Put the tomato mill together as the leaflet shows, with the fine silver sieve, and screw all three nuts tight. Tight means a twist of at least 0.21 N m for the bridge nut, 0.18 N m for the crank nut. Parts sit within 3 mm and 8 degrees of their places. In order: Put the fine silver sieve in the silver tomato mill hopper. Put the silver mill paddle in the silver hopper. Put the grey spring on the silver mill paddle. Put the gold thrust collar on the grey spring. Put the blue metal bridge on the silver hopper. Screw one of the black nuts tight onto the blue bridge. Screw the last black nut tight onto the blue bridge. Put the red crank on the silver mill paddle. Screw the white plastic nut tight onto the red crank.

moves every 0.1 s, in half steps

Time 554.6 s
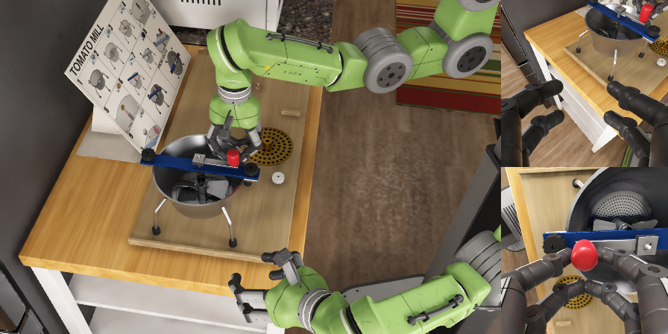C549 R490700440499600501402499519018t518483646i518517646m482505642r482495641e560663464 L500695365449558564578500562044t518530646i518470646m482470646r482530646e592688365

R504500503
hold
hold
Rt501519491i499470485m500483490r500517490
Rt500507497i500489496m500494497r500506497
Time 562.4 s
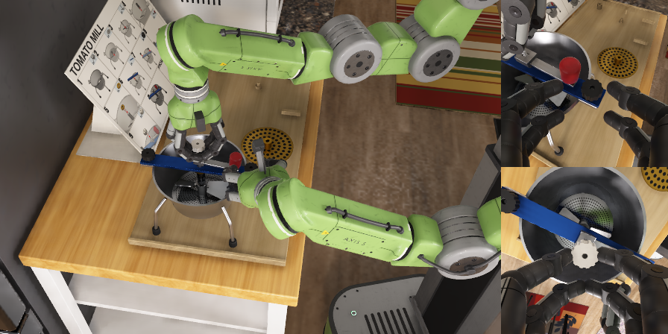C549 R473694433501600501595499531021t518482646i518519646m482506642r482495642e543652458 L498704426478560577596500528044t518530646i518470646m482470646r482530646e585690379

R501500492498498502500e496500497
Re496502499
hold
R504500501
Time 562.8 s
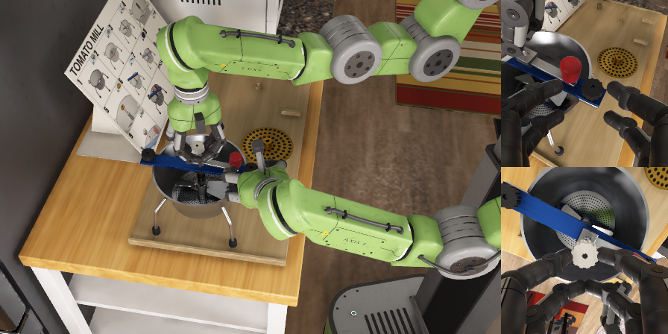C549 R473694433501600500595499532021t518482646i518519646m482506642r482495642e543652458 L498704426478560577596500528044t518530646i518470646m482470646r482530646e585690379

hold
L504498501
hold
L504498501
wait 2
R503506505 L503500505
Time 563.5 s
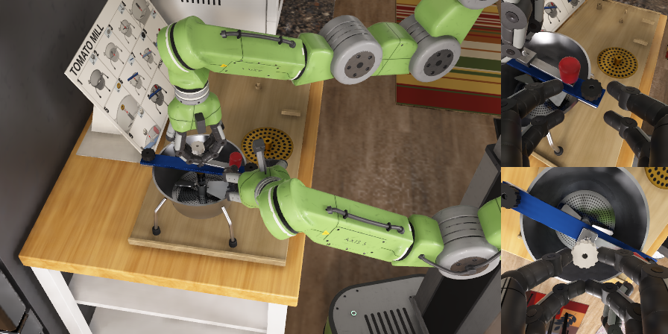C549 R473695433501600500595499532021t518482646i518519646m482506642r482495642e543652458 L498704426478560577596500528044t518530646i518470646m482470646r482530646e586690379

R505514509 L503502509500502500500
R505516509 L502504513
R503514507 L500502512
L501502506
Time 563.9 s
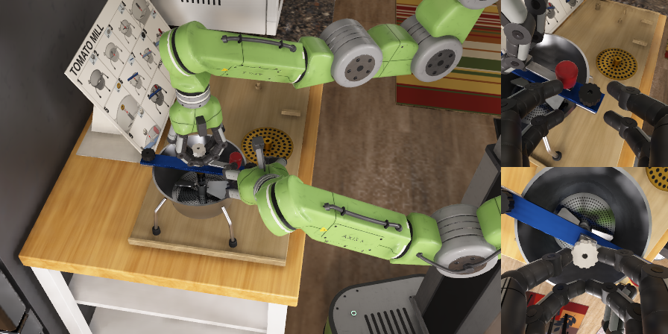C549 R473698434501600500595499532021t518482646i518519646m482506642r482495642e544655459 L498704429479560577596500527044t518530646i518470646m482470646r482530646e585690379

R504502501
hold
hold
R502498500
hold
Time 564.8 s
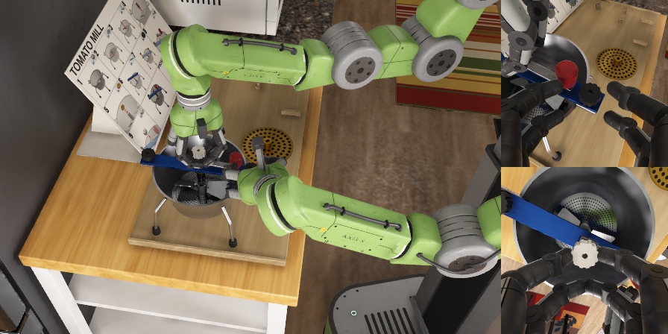C549 R473700434500600500595500531021t518482646i518519646m482506642r482495642e544656459 L498705428479560577596500527044t518530646i518470646m482470646r482530646e585690379

R504510501
hold
hold
R500500500500522500500
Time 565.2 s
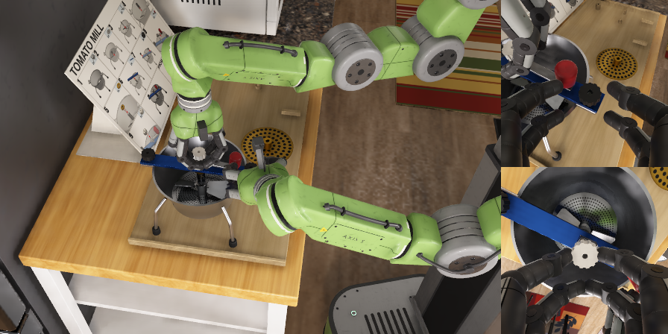C549 R473701434500600500595500530021t518482646i518519646m482506642r482495642e544657459 L498705428479560577596500527044t518530646i518470646m482470646r482530646e585690379

R496500499500550500500
R490500500500578500500
R487500504500598500500
R489500506500608500500
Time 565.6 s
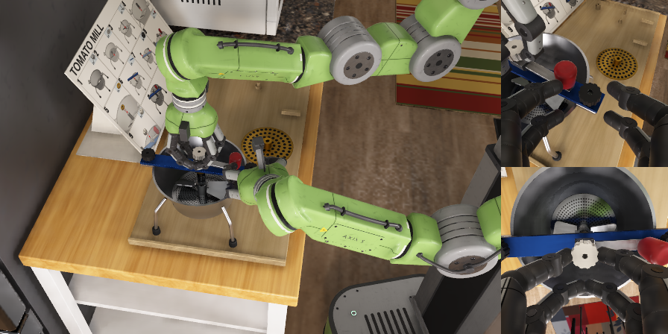C549 R470701435500600500595500470021t518482646i518519646m482506642r482495642e543653459 L498705428479560577596500527045t518530646i518470646m482470646r482530646e585690379

R488500508500610500500e487486502
R492500511500608500500e487496502
R496500513500608500500e491500505
R497500516500610500500e495500505
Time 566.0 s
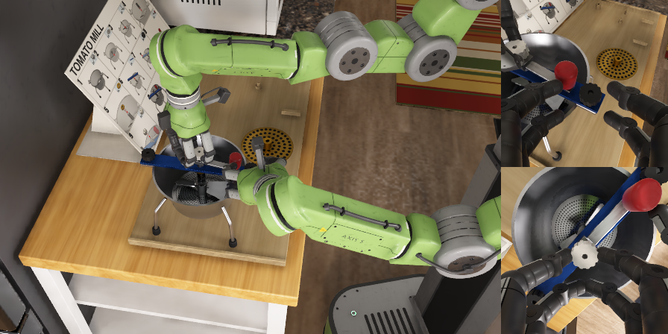C549 R468701437500600500545500410021t518482646i518519646m482506642r482495642e541651459 L498705428479560577596500527045t518530646i518470646m482470646r482530646e585690379

R501500516500610500500e497502506
R505500515500610500500e499504506
R507500516500610500500e501504506
R512500514500610500500e503504507
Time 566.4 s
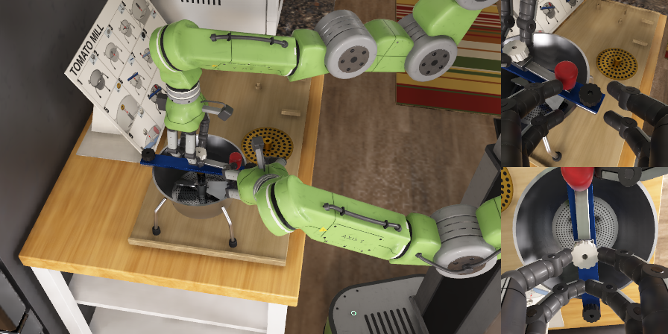C549 R468701440500600500475500403021t518482646i518519646m482506642r482495642e541651461 L498705429479560577596500527045t518530646i518470646m482470646r482530646e585690379

R514500513500608500500e507498505 Le496500499
R517500509500610500500e509500506
R519500507500610500500e508506503
R520500503502608500500e510504502
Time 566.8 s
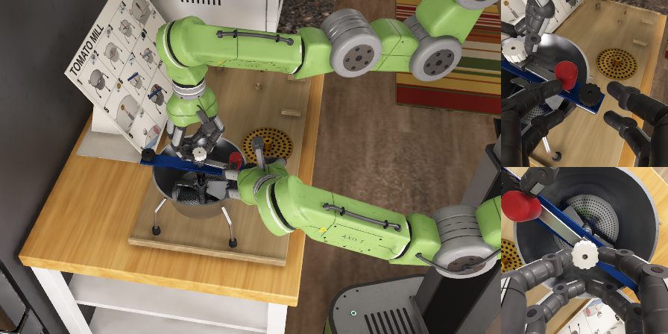C549 R470701443500600500413500451021t518483646i518519646m482506642r482495642e544652462 L498705429479560577596500527045t518530646i518469646m482470646r482530646e585690379

R520500501502608500500e508504501
R521500498500610500500e512500500 Li500501500e496500499
R519500495500608500500e508502499
R517500493500592500500e504500499
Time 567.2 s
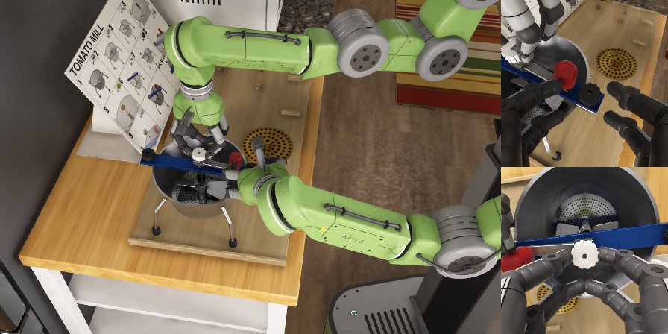C549 R474701443500600500407500536021t518483646i518519646m482506642r482495642e547652463 L498705429479560577596500527045t518530646i518469647m482470646r482530646e585690379

R514500492500572500500t501514495i499479493m500491496r500509496e502504498
R509500493500550500500t500505498i500493498m500497498r500503498e498504498
R507500495500532500500t500499500i500501500m500501500r500499500e496500497
Rt500499500m500501500r500499500
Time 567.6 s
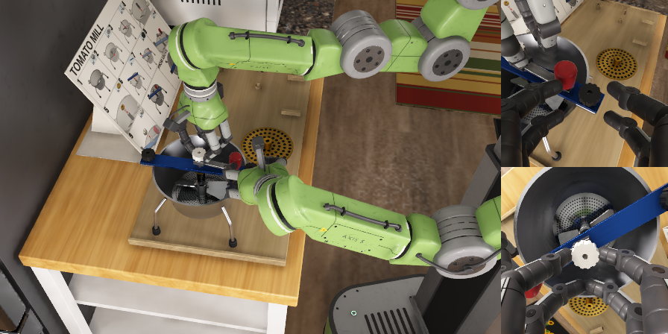C549 R475701442500600500424500565024t518481646i518521646m482507642r482493642e548653463 L498704428479560577596500527045t518530646i518470647m482470646r482530646e585690379

Rt500498500i500501500m500502500r500498500 Li500501500
R500500502500486500500t500498500i500501500m500502500r500498500
R497498504500466500500t500494500i500505500m500508501r500492501
R495498505500432500500t500496500i500506500m500512503r500487503
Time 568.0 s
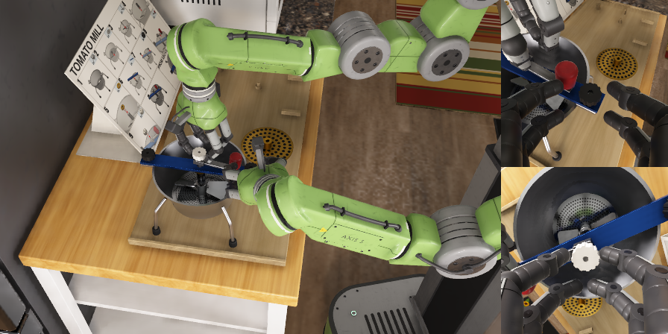C549 R474701442500600500414500551032t518477646i518525646m482512643r482488643e548653463 L498705428479560577596500527044t518530646i518470647m482470646r482530646e585690379

R491496507500404500500i500504500m500512503r500487503
R487496506500392500500i500500501m500509503r500490503
R486498502498390500500t501499500i500498500m500506501
R484498499500390500500r500497501e474522496 Le498498500
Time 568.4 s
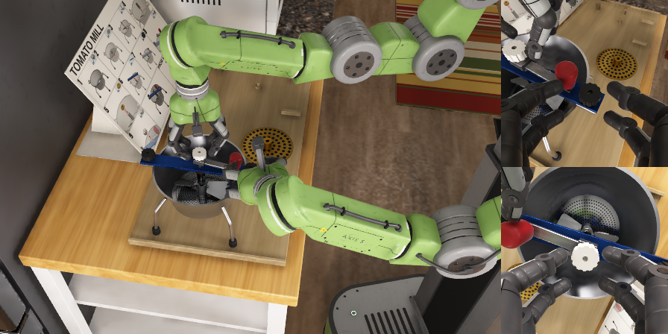C549 R471701443500600500403500474035t518475646i518526647m482523646r482477646e544656462 L498704428478560577596500527044t518530646i518470647m482470646r482530646e585690379

R485498495500388500500m500502500e475522494 Le498496500
R490498490500388500500r500499500e479512492 Le498496500
R492496488500390500500e483504491 Le498494500
R495496485500390502500e489498492
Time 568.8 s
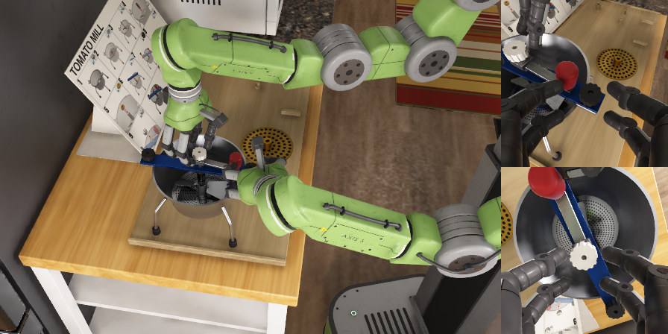C549 R468701441500600500453500412035t519475646i518526647m482524646r482475646e540659461 L498705428479560577596500527044t518530646i518470647m482470646r482530646e585689379

R497496483500388502500e489502492 Le498494500
R501498484500390500500e492504490
R503500482500390500500e495500491
R507498485500388500500e499500494
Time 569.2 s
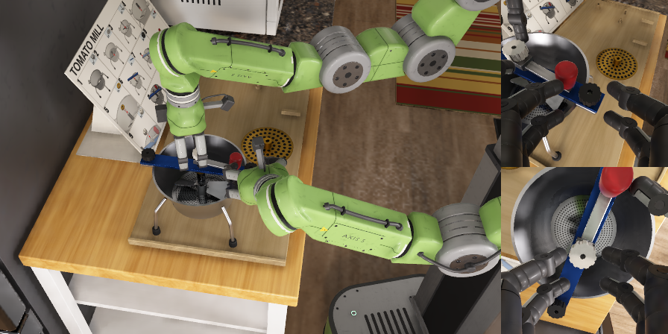C549 R468700437500600500532500405035t519475646i518526647m482524646r482475646e539659459 L498705428479560577596500527044t518530646i518470647m482470646r482530646e586689379

R511498486500388500500e503500494
R514500488500390500500e505502495
R516498489500390500500e507502497
R517498493498390500500e509498497 Le496508501
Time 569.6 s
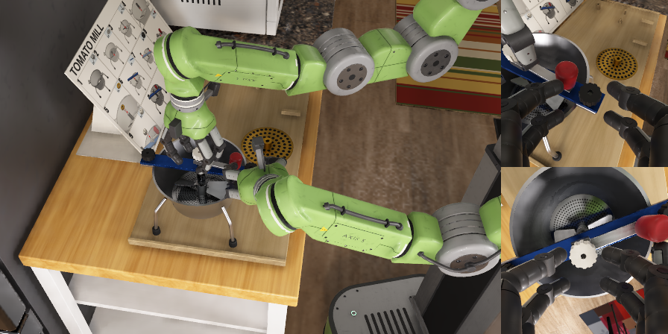C549 R470700434500600500591500459035t519475646i518526647m482524646r482475646e541659458 L498705428479560577596500527044t518530646i518470647m482470646r482530646e586689379

R517498495500392500500e512496500
R516498499500412500500e508500499
R512498500500434500500t500502500i500497500m500498500r500502500e506502501
R508500501500458500500t500508500i500492500m500493500r500508500e500502500
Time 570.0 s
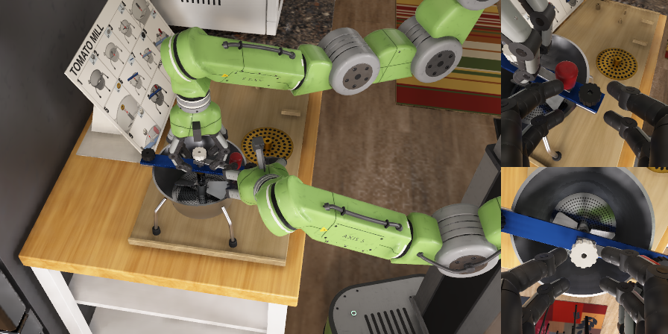C549 R473700434500600500599500517032t519476646i518524647m482523646r482476646e543659458 L498704428479560577596500527044t518530646i518470647m482470646r482530646e585689379

R506498501500478500500t500512500i500488500m500489500r500511500
Rt500503499i500495499m500496499r500504499
R504500501500498500500t500508497i500486495m500489496r500511496
Rt500514493i500477489m500482491r500518491
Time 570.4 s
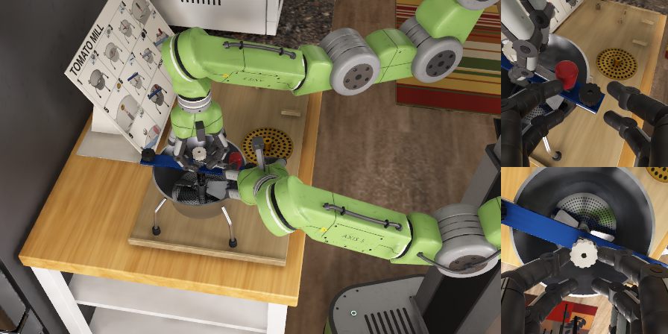C549 R473701434500600500597500523023t519480647i518519646m482512644r482488644e544659458 L498705428479560577596500527044t518530646i518470647m482470646r482530646e585689379

Rt500518492i500475488m500480490r500520490
Rt500520492i500474488m500485493r500515493
Ri500474489m500488496r500512495
hold
Rm500488495
R502496498
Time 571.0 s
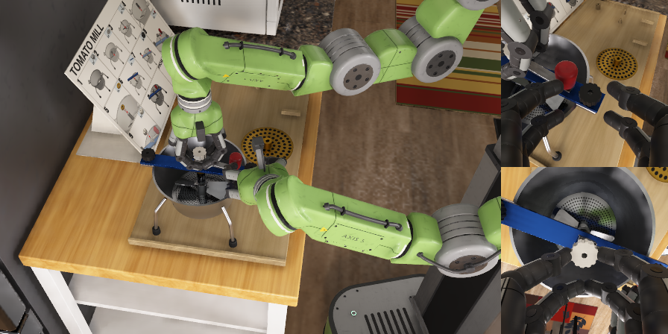C549 R473701434500600500597500523022t519482646i518519646m482505642r482494642e544660458 L498705428479560577596500527044t518530646i518470647m482470646r482530646e585689379

hold
hold
hold
R500496500500522500500
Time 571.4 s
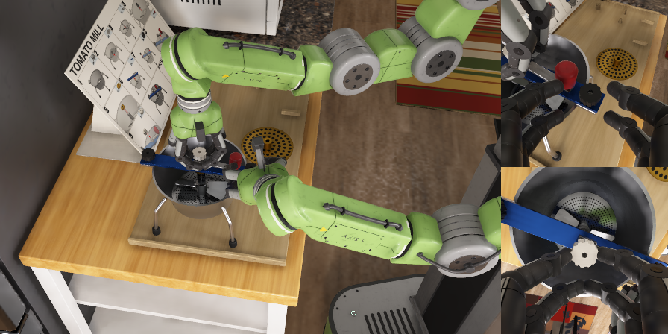C549 R473701434500600500598500521022t519482646i518519646m482505642r482494642e543659458 L498705428479560577596500527044t518530646i518470647m482470646r482530646e585689379

R496496499500550500500
R491498503500580500500
R487498504500600500500t500512496i500480493m500496498r500505498
R486496508500610500500t500511496i500483494m500498499r500503499 Li500499500
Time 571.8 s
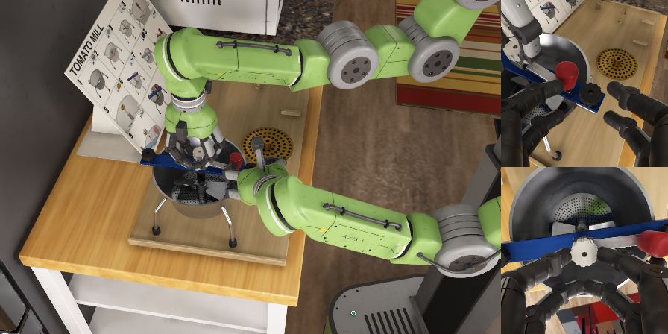C549 R470701434500600500592500461022t519481646i518519647m482506642r482494642e542656458 L498705428479560577596500527044t518530646i518470647m482470646r482530646e585689379

R490498510500612500500t500513496i500480493m500496498r500506498
R492498513502612500500t500515494i500478491m500492496r500508496
R495498515502612500500t500518493i500476490m500490495r500511495e495486505
R499498518500612500500t500520491i500474488m500488493r500513493e497496508
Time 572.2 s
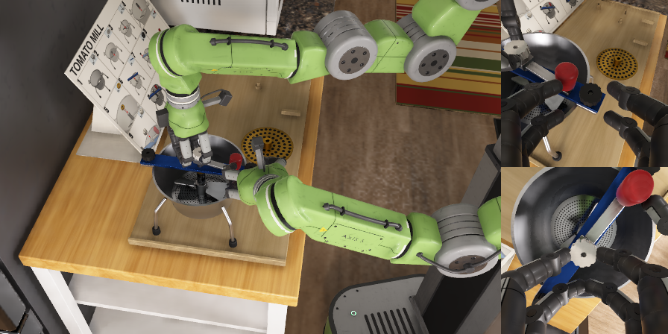C549 R468700437500600500543500410022t518481647i518519646m482506642r482494642e541651459 L498705428479560577596500527045t518530646i518469647m482470646r482530646e585689379

R503498519500614500500e499502508 Li500501500
R507498517500614500500m500488494e501502506
R511498516500612500500e503504507
R514498515500610500500e505504507
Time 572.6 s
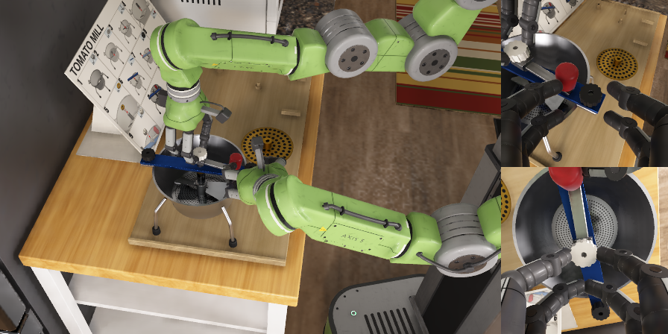C549 R468701441500600500453499412021t518481646i518519646m482506642r482495642e542651461 L498705429479560577596500527045t518530646i518469647m482470646r482530646e586689379

R518498511500612500500e505504505
R521498510500612500500e508504503
R521498506500612498500e510500504
R522498502500612498500e510498502 Le494506501
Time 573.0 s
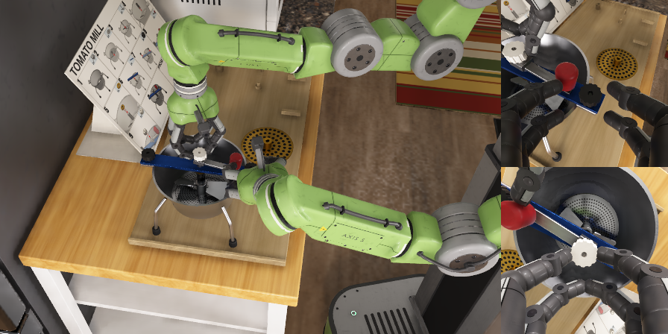C549 R471701443500600500403500475021t518482646i518519646m482506642r482495642e545652463 L498705429479560577596500527045t518530646i518469647m482470646r482530646e586689379

R523498498500610498500e510500500 Li500502500
R521498496500594500500e508502499
R517498495500572500500t500514495i499480492m500491496r500509496e504498499
R513498496500548498500t500505499i500493498m500497499r500503499
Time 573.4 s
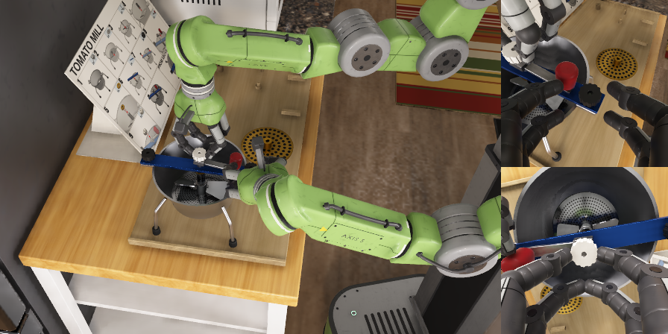C549 R474701443500600500407500537022t518481646i518519646m482506642r482494642e548652463 L498705429479560577596500527044t518530646i518470647m482470646r482530646e585689379

R509498495500530498500t500499500i500501500m500501500r500499500
R505498497500516500500t500499500m500501500r500499500
R504498499500502500500t500498500i500501500m500502500r500499500
R502498500500484500500t500498500i500501500m500502500r500498500 Li500501500
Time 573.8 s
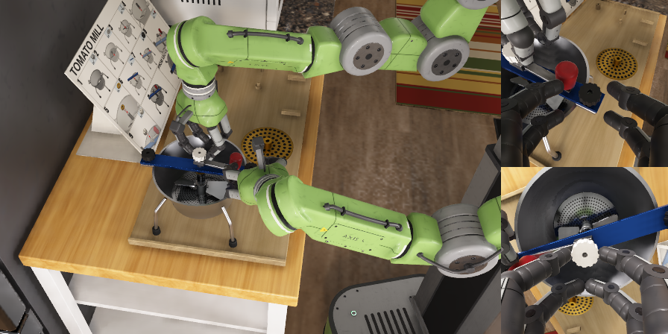C549 R475700443500600500410500544027t518479647i518522647m482508642r482493643e548651463 L498705428479560577596500527043t518530646i518471647m482470646r482530646e585689379

R498500502500464500500t500495500i500504500m500508501r500492501e490512498 Li500499500
R491500503500430500500t500496500i500505500m500512503r500487503 Li500499500
R486498502500400500500m500512503r500487503
R482496499500388500500i500500499m500509503r500490503
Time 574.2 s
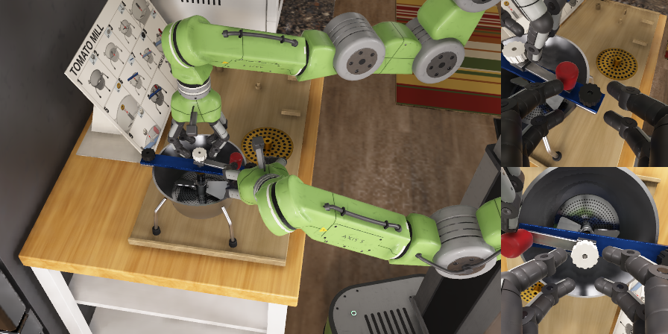C549 R472700443500600501401500489036t518475647i518527647m482520645r482480646e546654463 L498704428478560577596500527044t518530646i518470647m482470646r482530646e585690379

R484500497500384500500i500499500m500506502
R487498494500382500500
R490496488500382500500t501500500i500499500m500502500r500498500
R493498484500384500500
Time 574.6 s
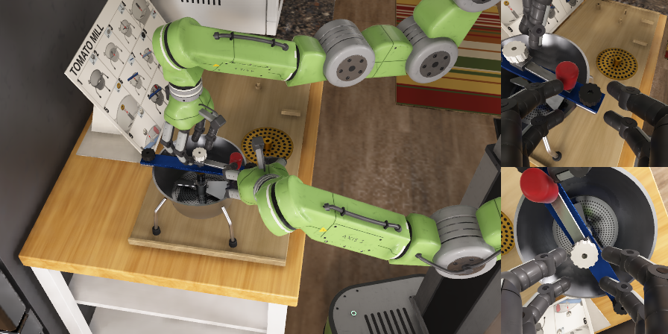C549 R468700441500600501444500417035t518475647i518525647m482524647r482476647e541657461 L498705428479560577596500527044t518530646i518470647m482470646r482530646e585690379

R495498483498382500500
R499498484498382500500
R503498482500384502500e497504491
R507498483500384502500e501498492
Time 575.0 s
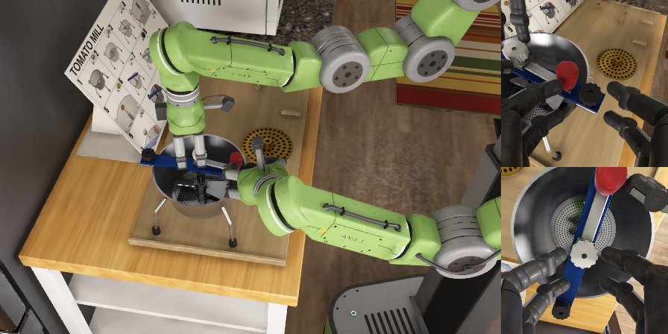C549 R468700437500600500526500403034t519475647i518525646m482525646r482475647e539659459 L498704428479560577596500527044t518530646i518470647m482470646r482530646e585690379

R511498484500382500500e503498492
R515500486500382500500e503504494
R516498489500384500500e505502495
R517498493500384500500e507500497
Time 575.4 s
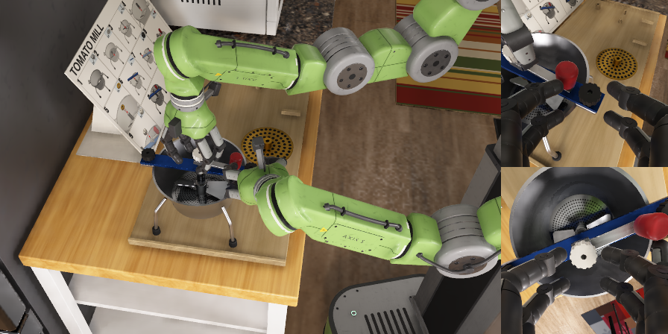C549 R470700435500600500590500457034t519475647i518525646m482525646r482475647e541659458 L498705428479560577596500527044t518530646i518470647m482470646r482530646e585690379

R519498495500388500500e510498500 Le498498500
R517498497500406500500e510498502
R514500500500432500500t500504500i500498500m500498500r500503500e506500501
R508498501500458500500t500509500i500492500m500492500r500509500e502498500 Le498500500
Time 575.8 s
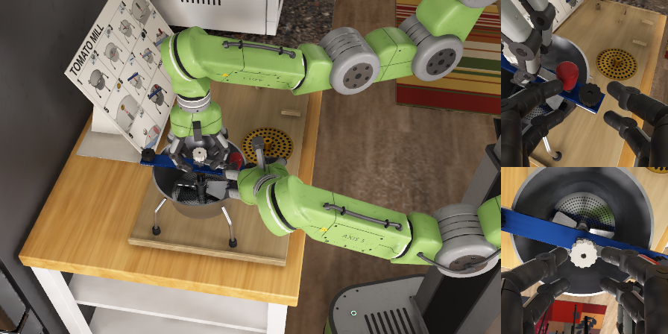C549 R473700434500600500599500517031t519477647i518524646m482524646r482477647e543659458 L498704428479560577596500527044t518530646i518470647m482470646r482530646e585689379

R506500501500478500500t500511500i500488500m500489500r500511500e500498500 Le496504499
R504498501500490500500t500504498i500495498m500495498r500506498
Rt500509495i500488495m500489495r500511495
Rt500516492i500478490m500482491r500518491
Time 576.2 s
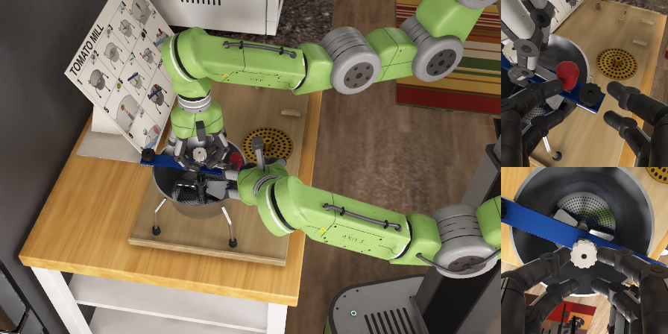C549 R473700434500600500597500524023t519481646i518519646m482511643r482489643e544659458 L498705428479560577596500527044t518530646i518470647m482470646r482530646e585690379

Rt500517493i500477490m500483492r500517492
Rt500519493i500475489m500487494r500513494
hold
R502498500500504500500
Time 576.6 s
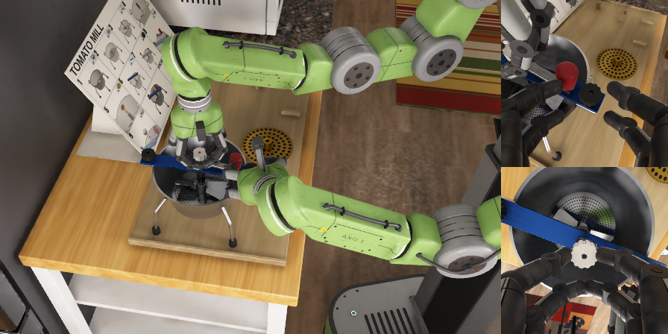C549 R473700434500600500597500524021t519481646i518519646m482506641r482495641e544659458 L498705428479560577596500527044t518530646i518470647m482470646r482530646e585690379

R500498500500524500500i500475489
R496498499500550500500
R492498501500578500500
R489498502500600500500
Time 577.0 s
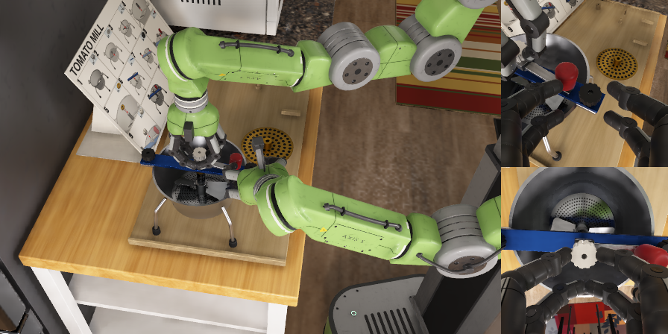C549 R471700434500600500598500481021t519481646i518519646m482506641r482495641e543656458 L498705428479560577596500527045t518530646i518470647m482470646r482530646e585690379

R489496506500610502500
R490498508500614502500
R494498511500614500500 L504498501
R496496513500614500500e491488505
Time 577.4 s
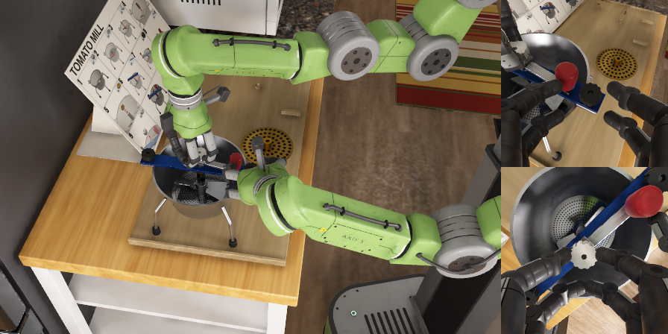C549 R468700436500600500552500414021t519481647i518518646m482506641r482495641e542651459 L498705428479560577596500527045t518530646i518469647m482470646r482530646e585690379

R500498514500612500500e493498505 Li500501500
R502498514500612500500e495502505
R505498515500614500500e499500506
R510498514500614500500e499502506
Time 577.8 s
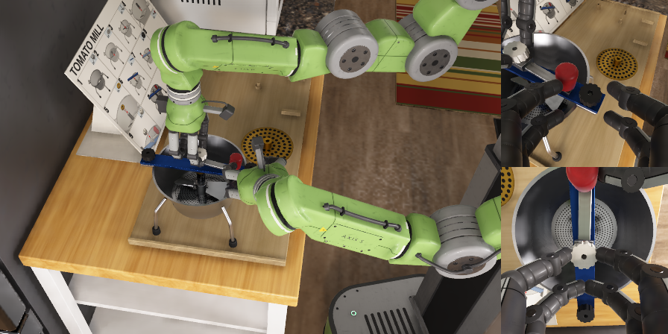C549 R468700440499600500472500404021t519481647i518518646m482506641r482495641e542651461 L498704429479560577596500527045t518530646i518469647m482470646r482530646e585690379

R512498512500612500500e501504506
R516498511500612500500e505502505
R519498509500614500500e509498506 Le496498499
R519498505500614500500e508502503
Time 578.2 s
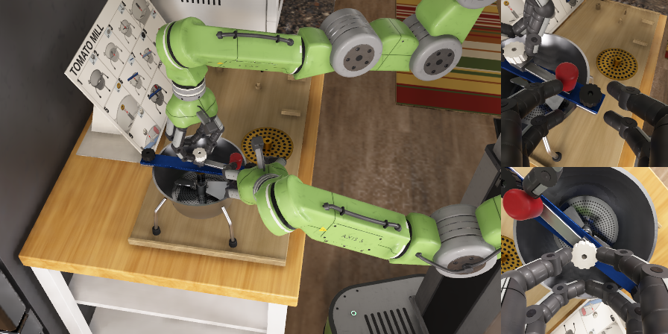C549 R470701442499600500410500456021t519481647i518519646m482506641r482495641e544651462 L498705429479560577596500527045t518530646i518470647m482470646r482530646e585690379

R520498501500614500500e506504501 Li500502499
R520498499500610500500e506504501
R519498497500594500500
R515498495500572498500t500515494i500481492m500492496r500508496 Li500501500
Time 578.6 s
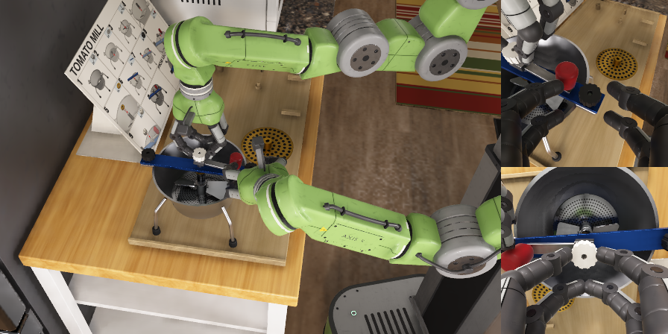C549 R473701443500600501404499528021t519482647i518519646m482506641r482495641e547652463 L498705429479560577596500527043t518530646i518471646m482470646r482530646e585690379

R511498496500550498500t500505498i500493498m500497499r500503499e502494498
R507498495500532500500t500499500i500500501m500501500r500499500e500500500
R505498497t500498500i500501500m500501500r500499500
Rt500498500i500501500m500502500r500498500
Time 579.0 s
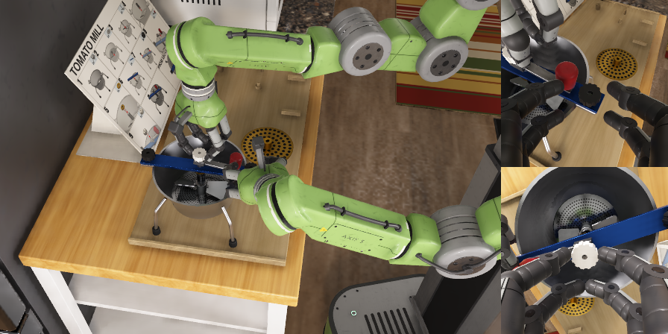C549 R474700442500600501412500547026t519479647i518521646m482508642r482493642e548651463 L498704429479560577596500527043t518530646i518471646m482470646r482530646e585690379

R502500500500484500500t500498500i500501499m500502500r500498500 Li500499500
R498500502500464500500t500495500i500504500m500508501r500492501
R493498503500430500500t500497500i500506500m500512503r500488503
R487498504500400500500t500498500m500512504r500487504
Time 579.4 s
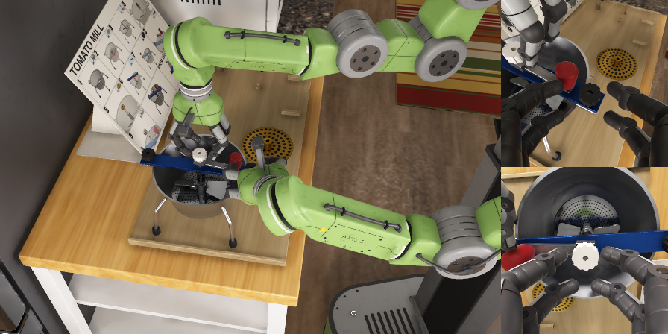C549 R473700442500600501401500511035t519475647i518526646m482517644r482484644e547652462 L498705428479560577596500527044t518530646i518470646m482470646r482530646e585690379

R486498502500386500500i500501500m500509503r500490503e476522496 Le498498500
R486498498500382500500i500498500m500506502e474524496 Le498496500
R487498494500382500500r500497501
R488498490500382500500
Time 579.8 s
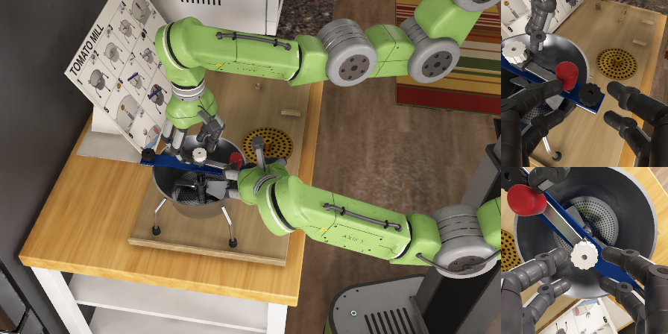C549 R469701442500600501427500432034t519475647i518525646m482524646r482476646e542657461 L498705429479560577596500527044t518530646i518470646m482470646r482530646e585690379

R492498486500382500500
R495498483500384500500r500499500
R499498482500382500500
R503498482498382500500e493502491
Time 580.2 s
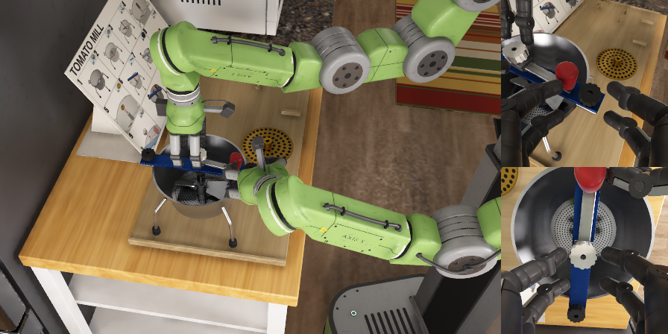C549 R468700438500600500505500400034t519475647i518525646m482524646r482475647e539659459 L498705428479560577596500527044t518530646i518470646m482470646r482530646e585690379

R507498483498382500500e499496494
R511498484500382500500e503498494
R515500486500382502500e505502495
R516498489500382502500e509498497 Le498500500
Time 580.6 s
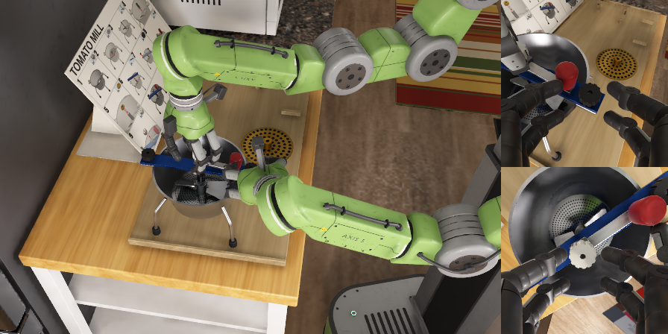C549 R470700435500600500579500439034t519475647i518525646m482524646r482475647e540659458 L498705428479560577596500527044t518530646i518470646m482470646r482530646e585689379

R517498493500382500500e509500497
R519500495500386500500e510498500 Le496504499
R516498499500408500500e508498501
R514498500500434500500t500503500i500498500m500498500r500503500e504500501
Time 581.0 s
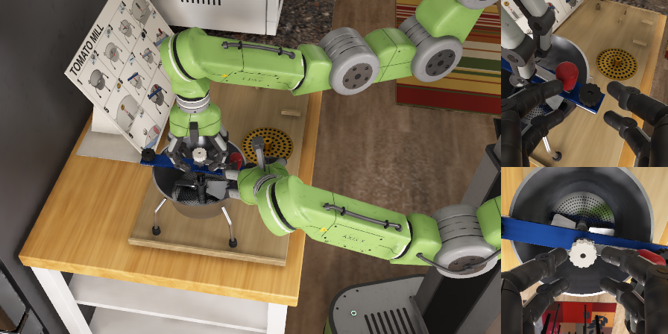C549 R473700434500600500600500509034t519475647i518525646m482524646r482475647e543659458 L498704428479560577596500527044t518530646i518470646m482470646r482530646e585690379

R508498501500458500500t500509500i500493500m500492500r500508500e500500500
R506498501500478500500t500511500i500489500m500489500r500511500e498500500
R504498501500490500500t500502499i500498499m500498499r500503499
Rt500507496i500491496m500493496r500508496
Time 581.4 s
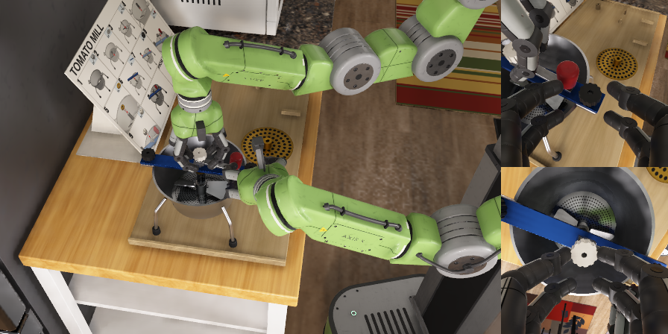C549 R473700434500600500597500525024t519480647i518520646m482517646r482483646e544659458 L498705428479560577596500527044t518530646i518470646m482470646r482530646e585690379

Rt500514493i500481491m500485492r500516492
Rt500517492i500477490m500480491r500520490
Rm500486494r500514494
Rt500519493i500476490m500489496r500511496
Rt500518493
hold
